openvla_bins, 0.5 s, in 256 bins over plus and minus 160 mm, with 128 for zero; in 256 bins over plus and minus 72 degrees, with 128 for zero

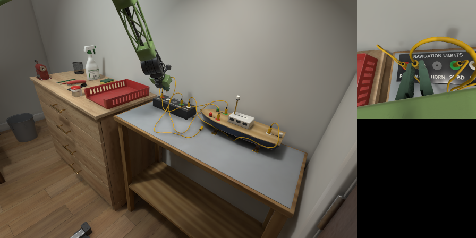R -69 -178 1105, 25 36 90, 90 26 -35, 12. Base. Camera 1345, 6 -88 -48

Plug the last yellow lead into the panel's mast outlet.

130 145 144 130 126 127 0 128 128 128
